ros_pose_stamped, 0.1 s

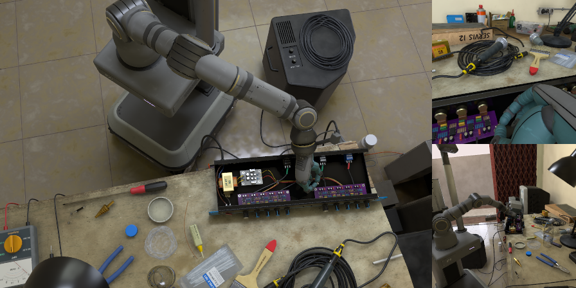R 122 652 726, -12 63 -77, 99 3 -13, 0, tips 15 32 90, 16 46 91, 6 36 60. Camera 464 552 1806, -25 -17 -95, -56 83 0
pose: {position: {x: 0.1216, y: 0.6523, z: 0.7257}, orientation: {x: -0.671, y: -0.659, z: -0.190, w: 0.282}}
gripper: {position: 0.0000}
thumb: {thumb_x: 0.0147, thumb_y: 0.0320, thumb_z: 0.0905}
index: {index_x: 0.0157, index_y: 0.0460, index_z: 0.0914}
middle: {middle_x: 0.0057, middle_y: 0.0363, middle_z: 0.0604}

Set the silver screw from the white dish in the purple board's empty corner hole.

pose: {position: {x: 0.1170, y: 0.6457, z: 0.7361}, orientation: {x: -0.611, y: -0.708, z: -0.235, w: 0.263}}
gripper: {position: 0.0003}
thumb: {thumb_x: 0.0149, thumb_y: 0.0333, thumb_z: 0.0894}
index: {index_x: 0.0158, index_y: 0.0451, index_z: 0.0907}
middle: {middle_x: 0.0057, middle_y: 0.0363, middle_z: 0.0608}
